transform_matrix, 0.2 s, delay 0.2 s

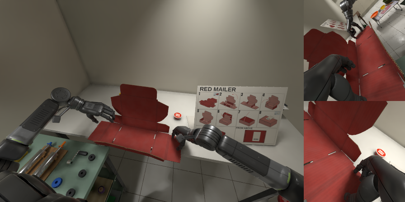R 430 46 838, -14 21 -97, 83 56 0, 36, tips 15 12 124, 15 82 126, 6 44 74, -10 40 66, -21 39 59. L 364 433 914, 21 -12 -97, -31 93 -19, 80, tips 15 -1 125, 21 -94 126, 4 -96 125, -12 -94 122, -28 -99 105. Base. Head 22 38. Camera 89 34 1391, 71 30 -64, 38 -93 -1
right matrix: -0.537 0.832 -0.140 0.430 0.805 0.555 0.210 0.046 0.252 0.001 -0.968 0.838; gripper: 0.036; thumb: 0.015 0.012 0.124; index: 0.015 0.082 0.126; middle: 0.006 0.044 0.074; ring: -0.010 0.040 0.066; little: -0.021 0.039 0.059
left matrix: -0.928 -0.307 0.211 0.364 -0.337 0.933 -0.124 0.433 -0.159 -0.186 -0.970 0.914; gripper: 0.080; thumb: 0.015 -0.001 0.125; index: 0.021 -0.094 0.126; middle: 0.004 -0.096 0.125; ring: -0.012 -0.094 0.122; little: -0.028 -0.099 0.105
base: 0.000 0.000 0.000
head: 0.386 0.661

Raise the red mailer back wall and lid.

right matrix: -0.536 0.833 -0.138 0.428 0.806 0.553 0.211 0.046 0.252 0.002 -0.968 0.824; gripper: 0.021; thumb: 0.014 0.018 0.124; middle: 0.006 0.043 0.074; ring: -0.010 0.040 0.067
left matrix: -0.916 -0.290 0.276 0.365 -0.303 0.953 -0.002 0.349 -0.262 -0.085 -0.961 0.895; gripper: 0.069; thumb: 0.015 -0.005 0.125; index: 0.021 -0.088 0.126; middle: 0.004 -0.088 0.125; ring: -0.012 -0.087 0.122; little: -0.028 -0.089 0.109
